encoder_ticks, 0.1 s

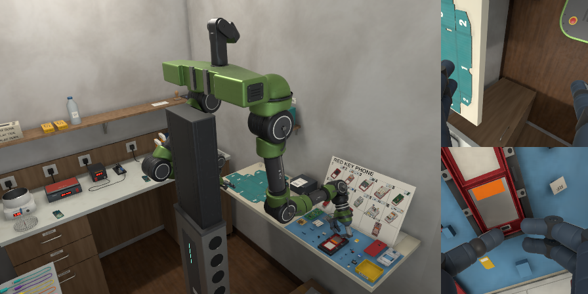R joints 2 3 87 -35 -95 -82, 469 -284 931, 2 8 -100, 19 98 9, 18, tips 0 -20 133, 12 15 131, -12 15 131. L joints 8 -56 137 0 -94 0, 160 232 1010, 45 6 -89, -88 -13 -45, 126, tips 0 75 145, 12 -74 147, -12 -74 147. Torso joints 831. Base. Camera -585 -946 1931, 49 77 -41, 83 -55 -6
2068,2080,3034,1652,971,1114,18,0,-20,133,12,15,131,-12,15,131,2137,1410,3608,2048,977,2051,126,0,75,145,12,-74,147,-12,-74,147,831,0,0,2048

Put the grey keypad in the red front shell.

2070,2079,3039,1652,969,1110,15,0,-17,131,12,15,131,-12,15,131,2136,1411,3608,2048,977,2053,126,0,75,145,12,-74,147,-12,-74,147,831,0,0,2048
